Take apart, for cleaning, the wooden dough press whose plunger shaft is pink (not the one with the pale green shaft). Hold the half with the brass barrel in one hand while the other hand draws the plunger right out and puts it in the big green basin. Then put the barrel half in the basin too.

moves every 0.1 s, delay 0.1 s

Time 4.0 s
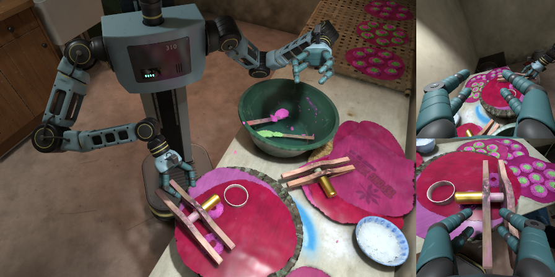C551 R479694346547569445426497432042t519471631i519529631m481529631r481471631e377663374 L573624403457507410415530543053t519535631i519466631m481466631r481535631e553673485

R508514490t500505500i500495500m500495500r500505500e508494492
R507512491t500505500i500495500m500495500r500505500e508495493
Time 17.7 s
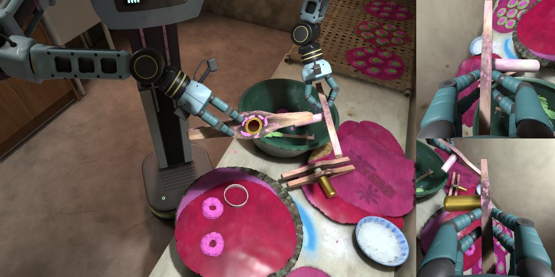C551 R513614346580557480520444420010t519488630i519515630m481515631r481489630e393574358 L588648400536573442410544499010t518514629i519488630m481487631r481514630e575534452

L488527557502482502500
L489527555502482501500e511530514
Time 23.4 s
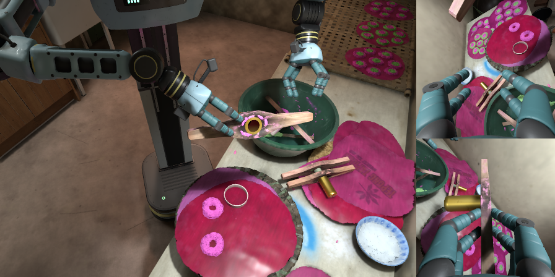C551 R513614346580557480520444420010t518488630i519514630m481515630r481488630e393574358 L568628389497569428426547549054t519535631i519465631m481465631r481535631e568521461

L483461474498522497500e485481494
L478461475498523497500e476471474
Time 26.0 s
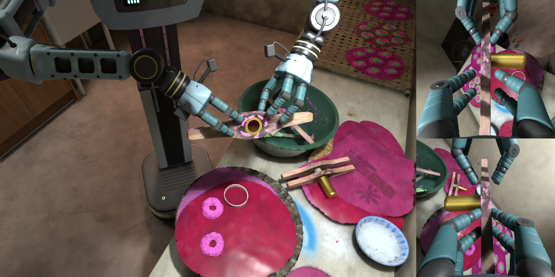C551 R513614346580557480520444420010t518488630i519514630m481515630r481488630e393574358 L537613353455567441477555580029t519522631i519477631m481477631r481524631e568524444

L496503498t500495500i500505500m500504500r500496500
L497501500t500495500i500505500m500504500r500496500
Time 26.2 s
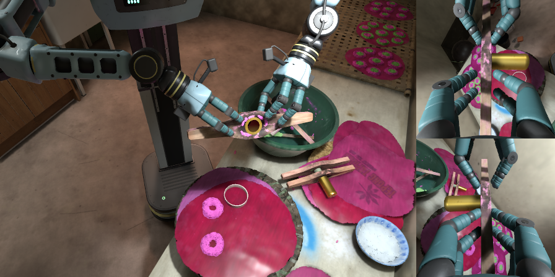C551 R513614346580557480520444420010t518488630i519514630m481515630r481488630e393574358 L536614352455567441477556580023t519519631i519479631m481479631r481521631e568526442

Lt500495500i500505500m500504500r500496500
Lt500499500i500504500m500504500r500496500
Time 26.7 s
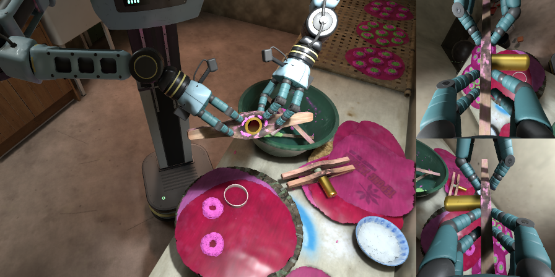C551 R513614346580557480520444420010t518488630i519514630m481515630r481488631e393574358 L536614352455567441477556580016t519517631i519484631m481484631r481516631e568526442

R499499501500500500500t500528484i500455459m500456465r500540471 Lt500483493i500524489m500522490r500478490
Rt500510496i500481490m500482492r500516493 Lt500469482i500543469m500542470r500459470
R498499502t500499500i500501500m500501500r500499500 Lt500462471i500550450m500550450r500451451
R497499502t500497500i500503500m500503500r500497500 Lm500549451r500452452
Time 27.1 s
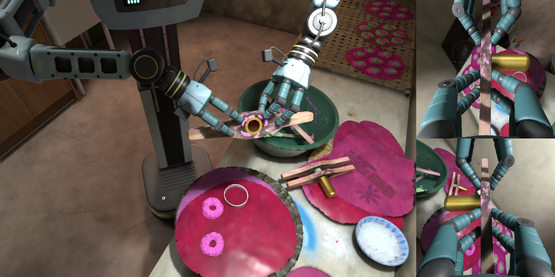C551 R513614346579558480521444420011t518487630i519514630m481515631r481488631e393574358 L536614352455567441477556580011t519514630i519486631m481486630r481514630e569526442

R496498502t500496500i500504500m500505500r500496500 Lt500464473r500452453
R491494503t500482500i500517500m500517500r500481499
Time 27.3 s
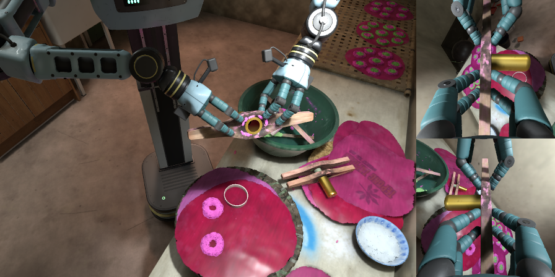C551 R513614346579558480521444420016t518485631i519517631m481517631r481485631e393574358 L536614352455567441477556580010t519513629i519487630m481486630r481513630e569526442

R485490504t500482500i500518500r500480499 L500499501
R475484504t500488500i500512500m500511500r500486499 L508499503
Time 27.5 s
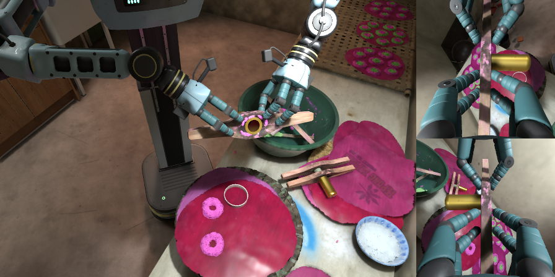C551 R512614347579557480521444420026t518479631i519522631m481522631r481480631e392574358 L536614352455567441477556580010t519513629i519487630m481486630r481513630e569526442

R466480504i500504500m500504500r500495500 L519501506500499500500
R457478500 L533503509500496501500
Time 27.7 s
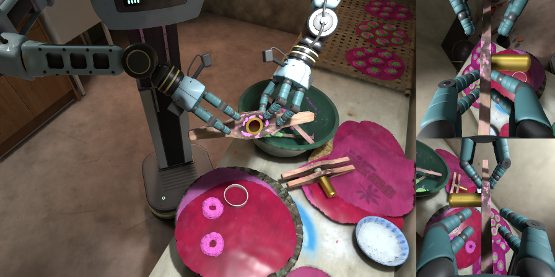C551 R507610347580557480520444420049t518468631i519533631m481532631r481467631e385571359 L538615352455567441477556580010t519513629i519487630m481486630r481513630e569526443

R452479495 L542508511501492501500
R453482491 L541514509501486502500
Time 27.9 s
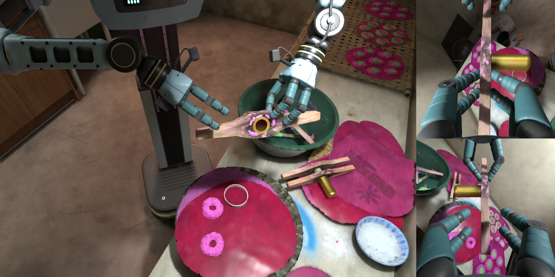C551 R501607347580557480520444420049t518467631i519533631m481533631r481467631e381570360 L542615353456567440476556580010t519513629i519487630m481486630r481513630e570527444

R458485489 L533518505501482502500
R466489490 L522522501501479503500
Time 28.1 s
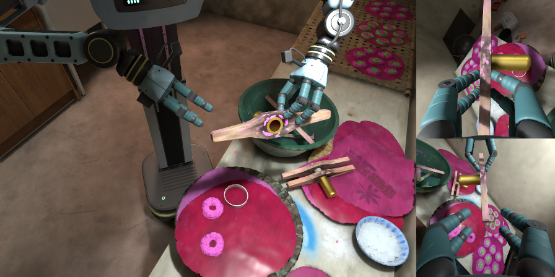C551 R493604345580557480520444420049t518467631i519533631m481533631r481467631e373567362 L550617355460567437470555578010t519513629i519487630m481486630r481513630e571529446

R474492492 L514522498501478503500
R484495496 L509523497501477503500
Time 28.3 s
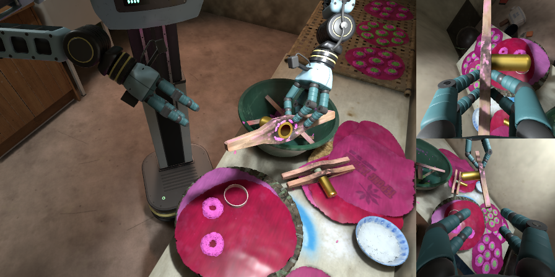C551 R487602343580557480520444420049t518467631i519533631m481533631r481467631e367565365 L555621355467567433459554574010t519513629i519487630m481486630r481513630e574532448

L506522497501477503500
L506522500501477503500
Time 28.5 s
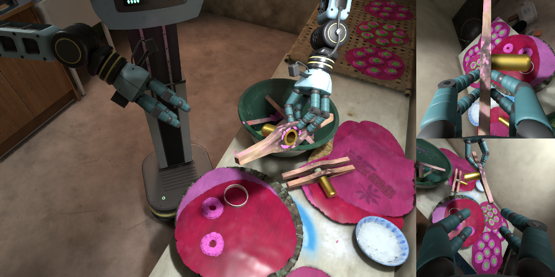C551 R483601342580557480520444420049t518467631i519533631m481533631r481467631e364564367 L557626354475567430449552568010t519513629i519487630m481486630r481513630e576538450

L506522504501478503500
L506522510501478503500
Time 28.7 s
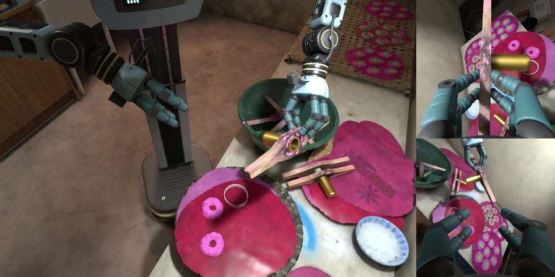C551 R483600342580557480520444420049t518467631i519533631m481533631r481467631e363564367 L559630353484567428439551561010t519513629i519487630m481486630r481513630e579544452

L506522516502477503500e506533514
L505522524502477503500e503522511
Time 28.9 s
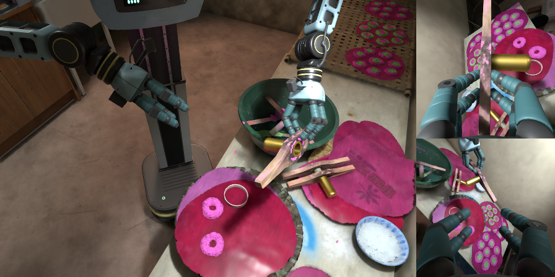C551 R483600342579557480520444420049t518467631i519533631m481533631r481467631e364564367 L560634354492567427430549552010t519513629i519487630m481486630r481513630e581552455

L503522530502478503500e502512510
L502523538502478503500e500509508
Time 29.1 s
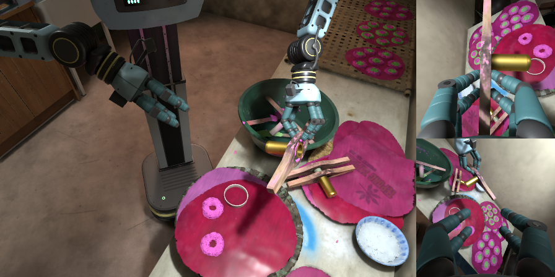C551 R483600342579557480520444420049t518467631i519533631m481533631r481467631e364564367 L562640359504569428421546540010t519513629i519487630m481486630r481513630e582558459

L501523545503478502500e500505509
L501523552504479502500e499506514
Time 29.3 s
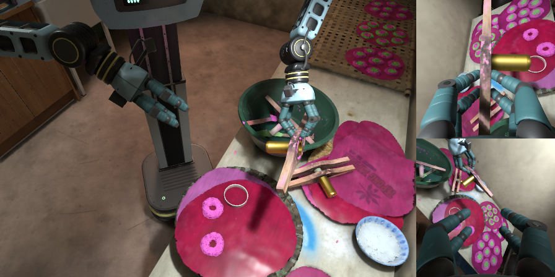C551 R483600342579557480520444420049t518467631i519533631m481533631r481467631e364564367 L562643364510570429417545532010t519513629i519487630m481486630r481513630e582559460

L500522557505480502500t500464474i500549449e499513526
L500521560505482502500e494527547
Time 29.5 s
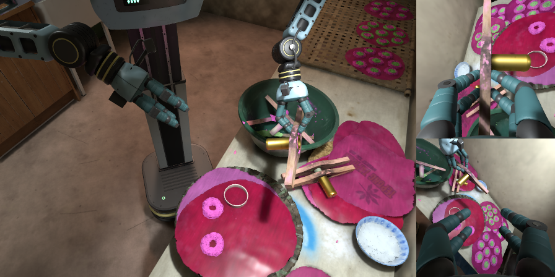C551 R483600342580557480520444420049t518467631i519533631m481533631r481467631e364564367 L563647373519572433412543522010t519513629i519487630m481486630r481513630e582560462

L498521562505483502500e482548571
L498520563505484502500e467555583
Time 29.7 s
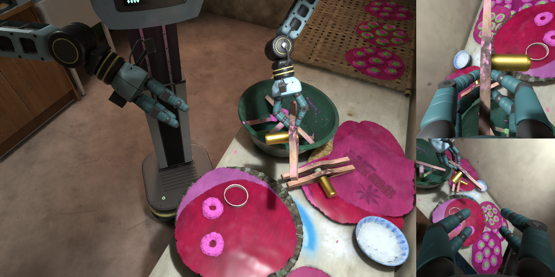C551 R483600342580557480520444420049t518467631i519533631m481533631r481467631e364564367 L563651383525574437410541513010t519513630i519487630m481486630r481513630e581564470

L496520562505484503500e454551582
L497519562506484502500e445539574
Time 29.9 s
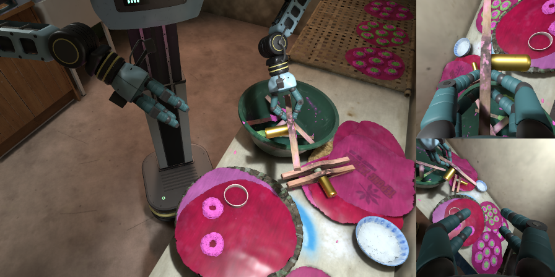C551 R483601342580557481521444420049t518467631i519533631m481533631r481467631e364564367 L563655394530576442408540504010t519513630i519487630m481486630r481513630e576574485

L498520561506484502500e438530565
L498522558505484501500e435523555
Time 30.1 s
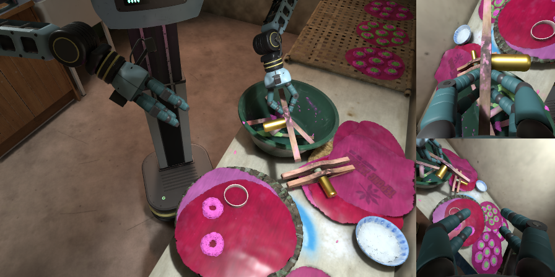C551 R483600342580557480520444420049t518467631i519533631m481533631r481467631e364564367 L563659406534578448408538497010t519513630i519487630m481486630r481513630e567581498

L499525557505483501500e424523548
L499528554505483502500e420523538
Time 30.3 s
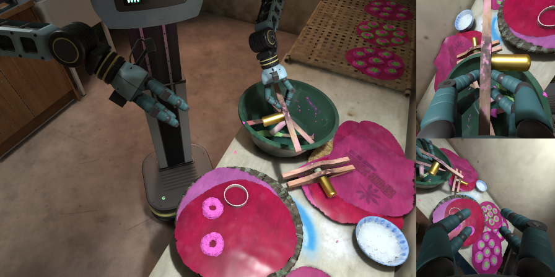C551 R483600342580557480520444420049t518467631i519533631m481533631r481467631e364564367 L563663416538580455408538489010t519513630i519487630m481486630r481513630e555586509

L498530551505483502500e423520526
L498528545505484502500t499465475r500453454e439514515
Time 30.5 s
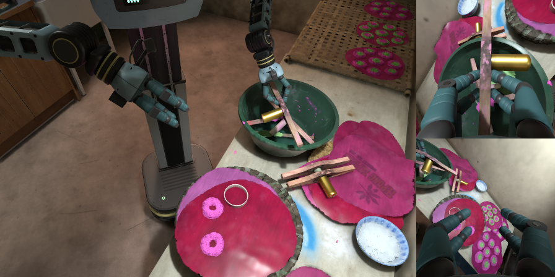C551 R483600342580557480520444420049t518467631i519533631m481533631r481467631e364564367 L563668426542582461409537481010t519513630i519487630m481486630r481513630e541590516

L498525538504486501500
L499520529503489501500
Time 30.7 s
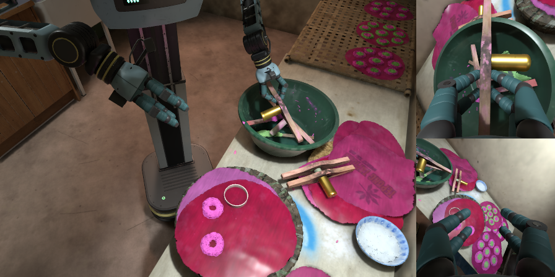C551 R483600342580557480520444420049t518467631i519533631m481533631r481467631e364564367 L563674436545584470412537471010t518513630i519487630m481486630r481513630e526593520

L499515522503492501500
L499508513502495500500
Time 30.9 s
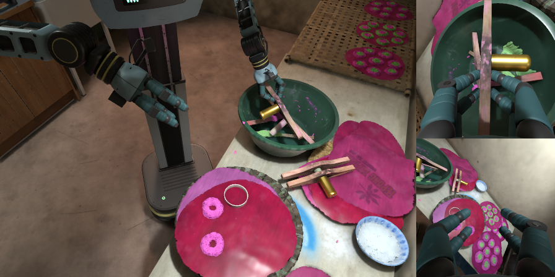C551 R483600342580557480520444420049t518467631i519533631m481533631r481467631e364564367 L563678441546585474413537466010t518513630i519487630m481486630r481513630e522594520

hold
L499500502500499500500
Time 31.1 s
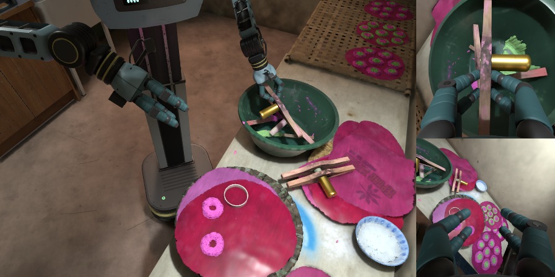C551 R483600342580557480520444420049t518467631i519533631m481533631r481467631e364564367 L563680443546585477414537465010t518513630i519487630m481486630r481513630e521594520

hold
hold
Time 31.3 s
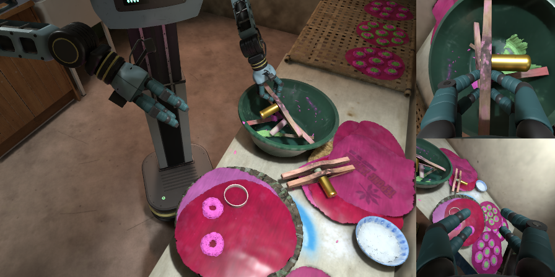C551 R483600342580557480520444420049t518467631i519533631m481533631r481467631e364564367 L562680443547586477414537464010t518513630i519487630m481486630r481513630e521594520

L499507500
L498516500500499499500
L497527500
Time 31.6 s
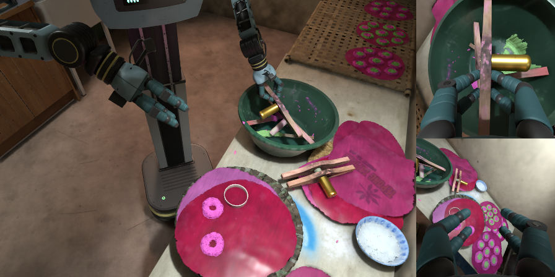C551 R483600342580557480520444420049t518467631i519533631m481533631r481467631e364564367 L562680443547586477414537464010t518513630i519487630m481486630r481513630e521595520

L497533499500499498500e491522488
L497535499500499498500e492522486
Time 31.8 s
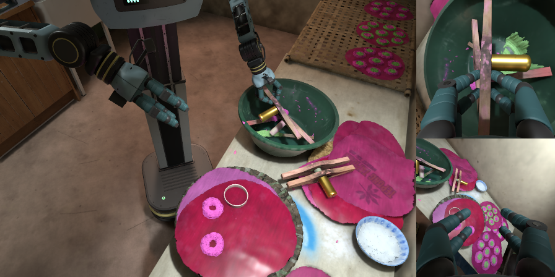C551 R483600342579557480520444420049t518467631i519533631m481533631r481467631e364564367 L562685443547585478415538463010t518513630i519487630m481486630r481513630e519598518

L497532499
L497526500
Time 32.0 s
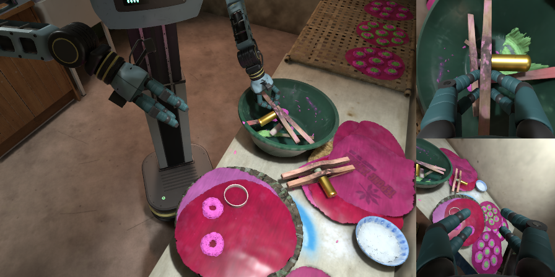C551 R483600342579557480520444420049t518467631i519533631m481533631r481467631e364564367 L562692443549585479416539463010t518513630i519487630m481486630r481513630e518602516

L498521500
L498515501500500500500
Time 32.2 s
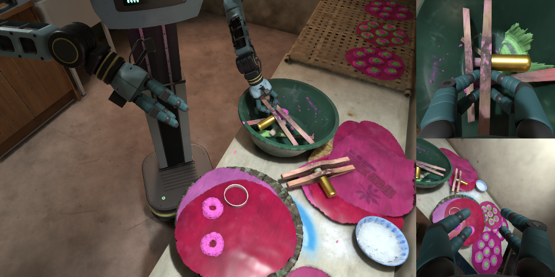C551 R483600342579557480520444420049t518467631i519533631m481533631r481467631e364564367 L562697442549584479416540463010t518513630i519487630m481486630r481513630e517605513

L499510501
hold
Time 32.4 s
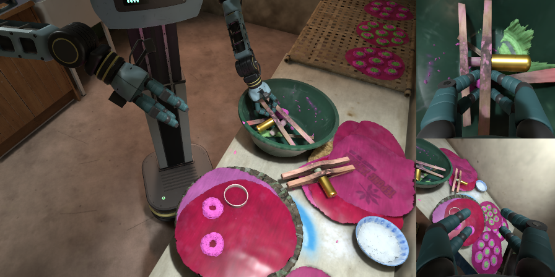C551 R483600342579557480520444420049t518467631i519533631m481533631r481467631e364564367 L561700442549584479416540463010t518513630i519487630m481486630r481513630e516607512

hold
hold
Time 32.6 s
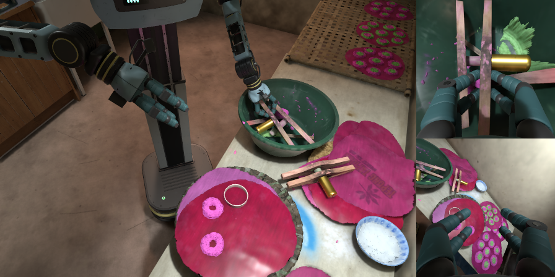C551 R483600342580557480520444420049t518467631i519533631m481533631r481467631e364564367 L561702443549585479416540463010t518513630i519487630m481486630r481513630e516608511

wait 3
L500499501
hold
hold
L500501500t500480490i500532479m500532480r500470482
L500502500t500501500i500501500m500500501r500499500
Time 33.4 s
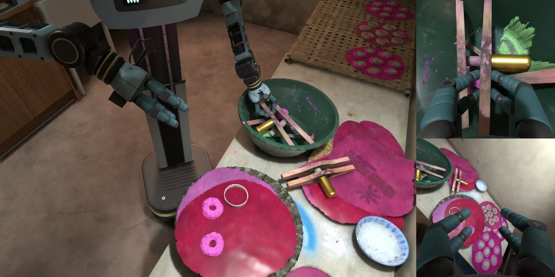C551 R483600342580557480520444420049t518467631i519533631m481533631r481467631e364564367 L561702443549585479416540463010t518513630i519487630m481486630r481513630e516608511

Lt500502500i500498500m500498500r500502500
L499499501t500503500i500496500m500496500r500504500
